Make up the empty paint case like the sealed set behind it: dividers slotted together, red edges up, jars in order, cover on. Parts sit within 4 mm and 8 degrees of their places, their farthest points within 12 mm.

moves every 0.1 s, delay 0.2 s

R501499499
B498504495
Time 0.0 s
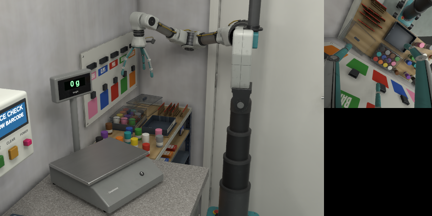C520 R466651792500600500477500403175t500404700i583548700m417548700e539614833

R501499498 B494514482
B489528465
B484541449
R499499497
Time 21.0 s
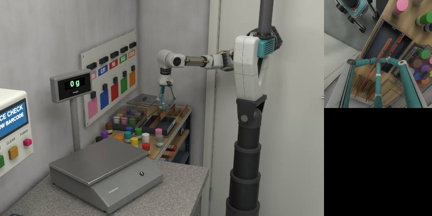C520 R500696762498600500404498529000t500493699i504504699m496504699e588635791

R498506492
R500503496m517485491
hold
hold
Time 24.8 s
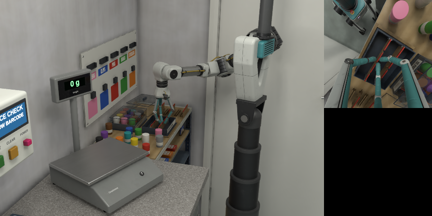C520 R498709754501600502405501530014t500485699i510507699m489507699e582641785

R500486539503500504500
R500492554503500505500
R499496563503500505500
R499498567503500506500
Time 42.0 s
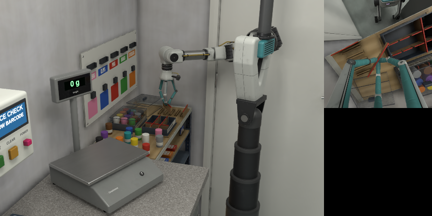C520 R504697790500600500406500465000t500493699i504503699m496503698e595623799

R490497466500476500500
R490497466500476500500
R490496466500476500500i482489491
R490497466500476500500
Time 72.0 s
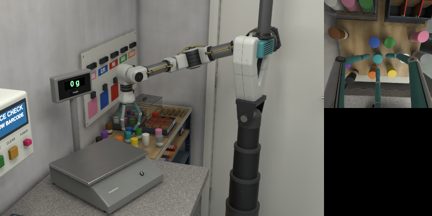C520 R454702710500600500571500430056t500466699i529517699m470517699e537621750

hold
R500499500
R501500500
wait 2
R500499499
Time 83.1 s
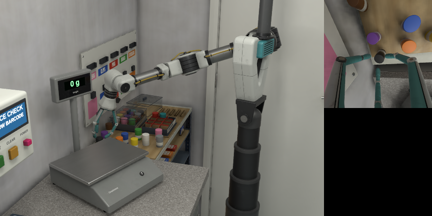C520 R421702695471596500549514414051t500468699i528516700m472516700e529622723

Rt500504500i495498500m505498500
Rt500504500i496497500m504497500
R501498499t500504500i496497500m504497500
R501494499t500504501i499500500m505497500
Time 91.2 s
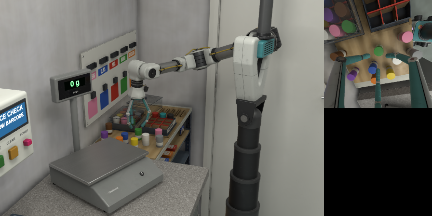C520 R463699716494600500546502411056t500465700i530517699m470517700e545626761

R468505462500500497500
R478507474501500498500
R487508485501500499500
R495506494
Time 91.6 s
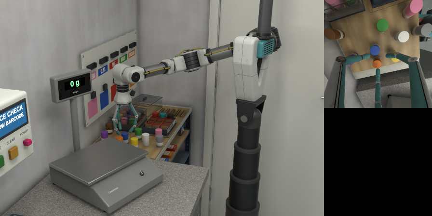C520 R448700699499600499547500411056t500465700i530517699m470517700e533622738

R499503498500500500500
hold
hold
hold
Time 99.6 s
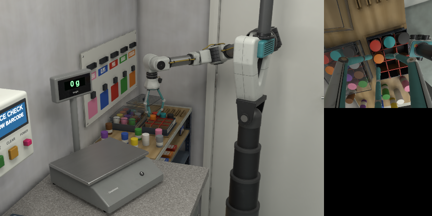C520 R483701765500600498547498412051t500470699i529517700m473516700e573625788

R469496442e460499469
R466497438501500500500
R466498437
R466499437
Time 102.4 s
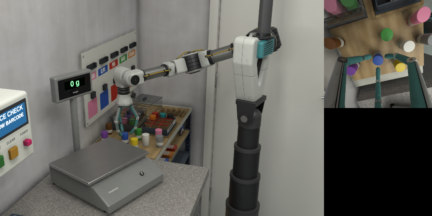C520 R451705708500600499547500412047t500471699i527515700m475515700e536626743

Rt500504500i496497500m505497500
R500498499t500504500i496497500m505497500
R500494499t500499500i496498500m500499500
R500488499t500503499i496498499m504497498e499492503
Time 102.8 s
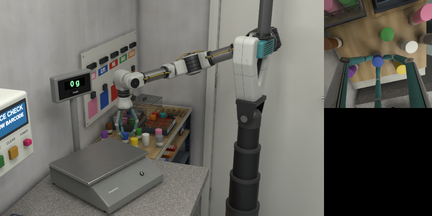C520 R451708708500600500547500412034t500476699i521512700m481512700e536627742

R501475500t500509498i490495497m511493496e498487507
R503464502t500514496i486492495m517491494e498483512
R509452508t500510497i488494496m514493496e502481522
R516450517i488493496
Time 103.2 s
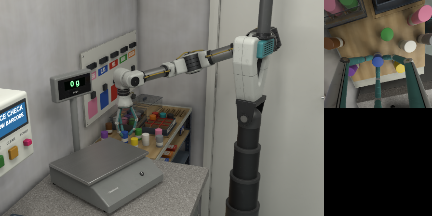C520 R451705708500600500547500412032t500477699i520511700m481511700e535625743

R526459530t500509497i486492495m515490495
R535474541t500511497i484491494m516489494
R541488549t500513496i483490493m518489493
R544495552
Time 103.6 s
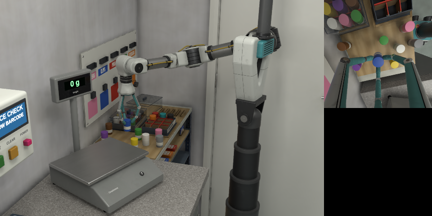C520 R455690713499600500547501412031t500479699i519511700m482511700e538619754

R545499553
R545500553
R545500553e547500545
R544500553e548498542
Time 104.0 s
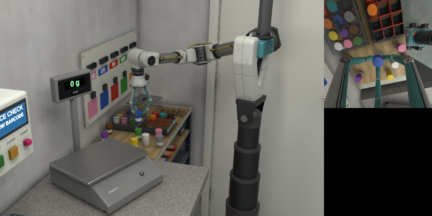C520 R467687728499600500547501412030t500479699i519511699m482511699e551621772

R544501552t500510497i486492495m516491494e549497538
R542503550t500508498i488494496m513492495e549498533
R537508543
R530514535m513492496
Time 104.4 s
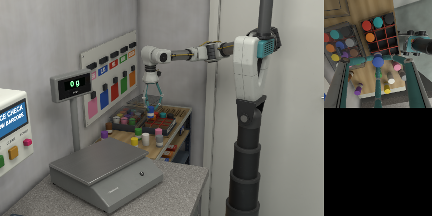C520 R484688748499600500547500412030t500479699i519511699m482511699e567621787

R519517522500500499500
R510515511
R503509502
R501504499
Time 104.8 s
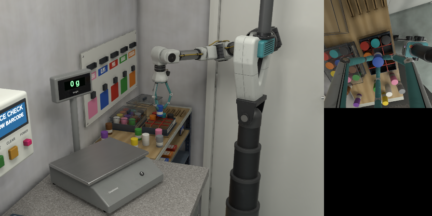C520 R495692762500600500547500412031t500478699i519511699m482511699e581622794

hold
hold
hold
hold
hold
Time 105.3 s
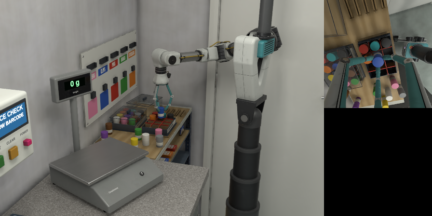C520 R495694763500600500547500412031t500478699i519511699m482511700e582623794

R500498498
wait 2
R500502498
R499506498
R500514498499500500500
R500519498
R500524498
R500525498
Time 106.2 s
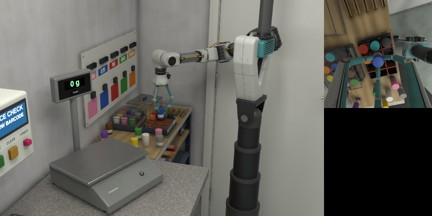C520 R495696762500600500547500412031t500478699i519511699m482511700e581624793

R500520498
R500514499
hold
hold
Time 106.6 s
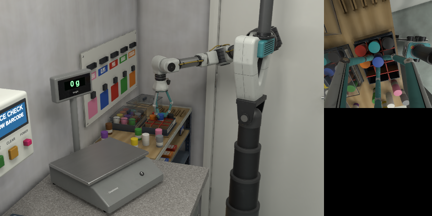C520 R495704762500600499547499412031t500478699i519511699m482511700e582627792

hold
R500499498
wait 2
Rt500504499i494496498m507496498
R501500499t500499500i500500501m500500501
Ri501501500m499500500
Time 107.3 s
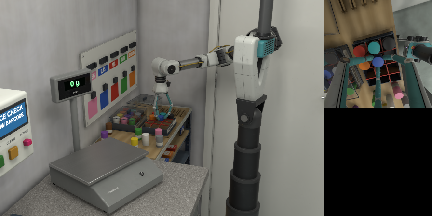C520 R495707762500600499547499412031t500478699i519511699m482511700e582628792

R501499499t500499500i501501500m499501500
R500495498t500498500i501501499m498501499
R500490498t500497500i502501500m498502500
R500483495t500491500i507504500m491505500
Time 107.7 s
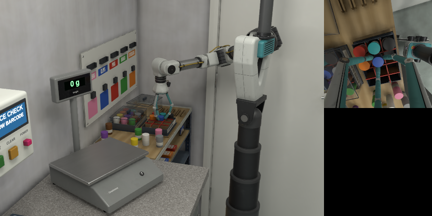C520 R495707762500600499547499412034t500477699i521512700m480511700e582628792

R500479490t500491500i508505500m491505500
R500480478
R499484464
R499490448t500499501
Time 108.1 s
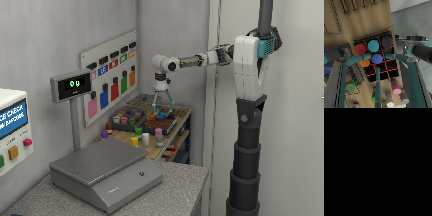C520 R495702761500600499547499412053t500467699i528516699m472517700e582627792

R499495439
R499498433
R499499432
R500499431
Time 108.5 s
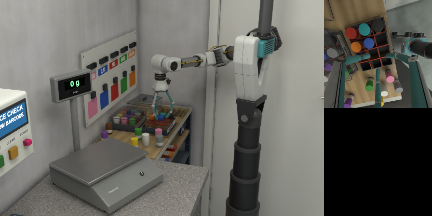C520 R495699747500600499547499412056t500465700i530517699m470517700e576628789

R500499432501500500500
R499499433
R499499435
R500502442
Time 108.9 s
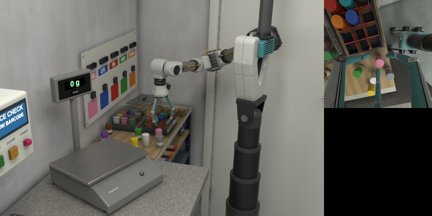C520 R494699725500600499547499412056t500465700i530517699m470517700e567632780

R500505452
R500508467
R500509481
R500506491
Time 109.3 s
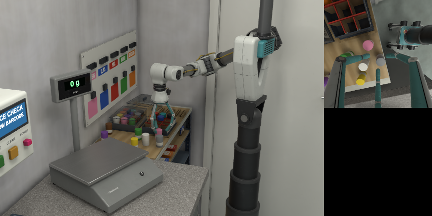C520 R494700703500600500547500412056t500465700i530517699m470517700e558635770

hold
hold
hold
hold
R500506499t500504500i498499500m502498500
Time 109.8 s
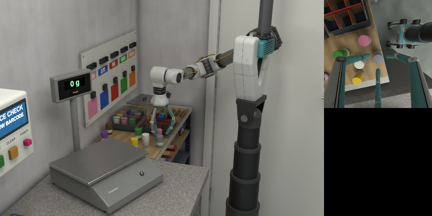C520 R494702700500600500547500411056t500465700i530517699m470517700e556637767

R501512499t500506500i496498500m504497500
R501516499t500506500m504497500
R501514499t500506500i496498500m505498500
R500509499t500506500i496498500m505498500
Rt500506500i496498500m505498500
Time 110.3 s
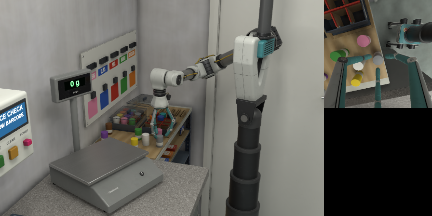C520 R494704700500600500547500412049t500470700i527516699m473515700e557638767

Rt500506500i496498500m504497500
Rt500506500i496498500m504497500
R500494498t500502500i496498501m504497500
R500488498t500502499i500499500m501499499
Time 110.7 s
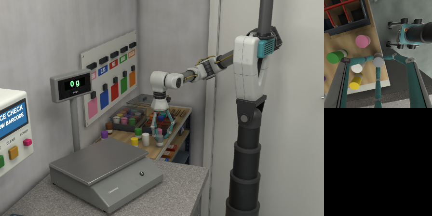C520 R494708700500600500547500412036t500477700i523513699m479513700e557639766

R500475499t500507498i494496498m508495498
R501464502t500513496i487492495m514492495
R503454511t500515495i482490493m519489493e496474517
R505451522i483490494e499460528
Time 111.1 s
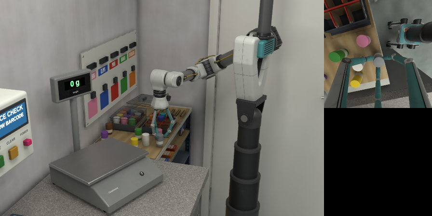C520 R494705700500600500547500412032t500480700i521512700m480512700e557638767

R508461538e511461537
R511476551e524471540
R514492560i483490494m518488493
R514499565
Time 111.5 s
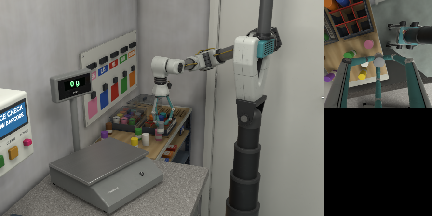C520 R495690707499600500547500412030t500482699i520512699m481512699e556628774

R514502566t500511497i486492495m515490495
R514504566t500509498i488493497m512492496
R514504566m513492496
R513505564i488493496
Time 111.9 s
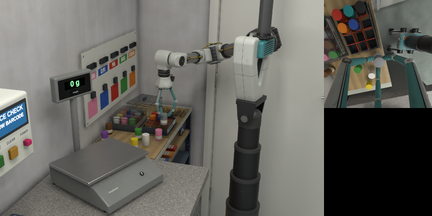C520 R500688728500600499547500412030t500482699i520512699m481512699e569623787

R512506558
R510508548
R507510532
R504510518
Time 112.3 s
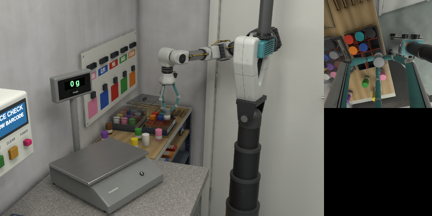C520 R503690748500600499547500412030t500481699i520512699m481512699e583621796

R502507506501500500500
R501503501
hold
hold
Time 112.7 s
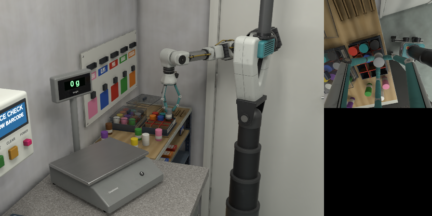C520 R506693759500600499547499412030t500481699i520512699m481511700e589621798

R500501500
R500505501
R500513501499500500500
R500519500
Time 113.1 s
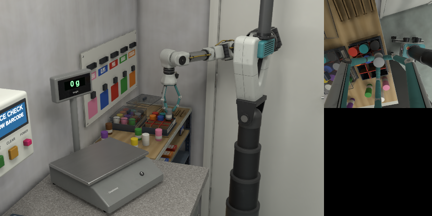C520 R506694760500600500547500411030t500481699i520512699m481511700e589621798

R500524500
R500525499
R500521498
R500514498
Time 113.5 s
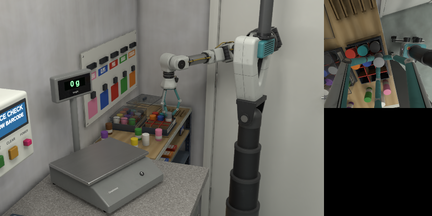C520 R506701760500600499547499411030t500481699i520512699m481511700e590624797

R500507499
hold
hold
hold
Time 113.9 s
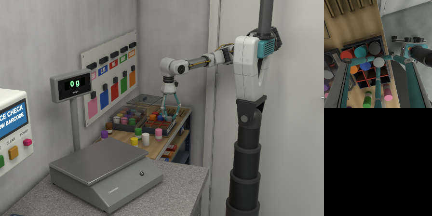C520 R506706760500600499547499412030t500481699i520512699m481511700e590626796

hold
R500499498t500504499i494497498m507496498
Rt500499500i500500501m500500501
Ri501500500m499500500
Rt500499500i501501500m499501500
R500495499t500498499i502501499m498501499
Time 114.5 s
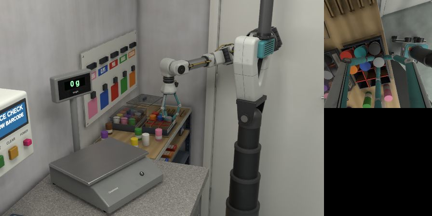C520 R506706760500600499547499411034t500480700i521513700m479512700e590627796

R500489498t500497500i502502500m498501500
R498482495t500490500i507504500m493504500
R495478489t500488500i509505500m492505500
R487481476i506503500m494503500
R478486463t500496500e469497488
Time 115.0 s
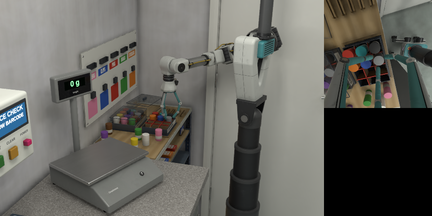C520 R506704760500600499547499411041t500475699i524515699m476514700e590626796

R470492451
R465496443
R464498440
R463499439
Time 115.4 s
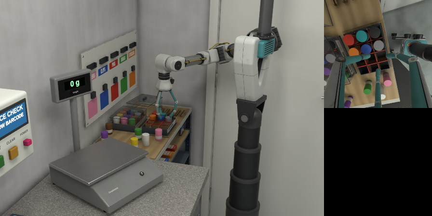C520 R498699748500600499547499412056t500466699i530518699m471517700e580625793

R463499439
R463499438
R463499438
R464499439
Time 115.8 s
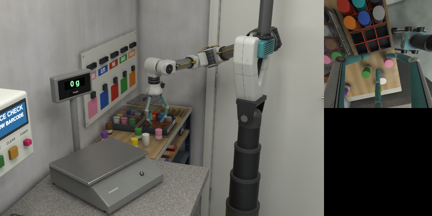C520 R485699728500600499547499411056t500466699i530518699m471517700e563627781

R464499439
R465499441
R468502446
R473505455501500501500
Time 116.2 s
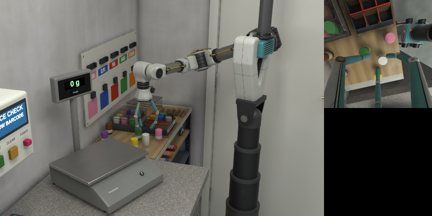C520 R473699707501600499547499412056t500466699i530518699m471517700e548627764

R482508469
R490509481
R496506491
R499503497
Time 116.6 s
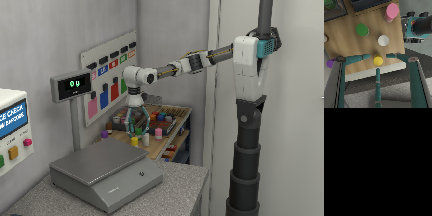C520 R464701693500600500547500412056t500466699i530518699m471517700e538627748

hold
hold
hold
R500506498t500503500i498498500m503498500
R500513498t500505500i496497500m505497500
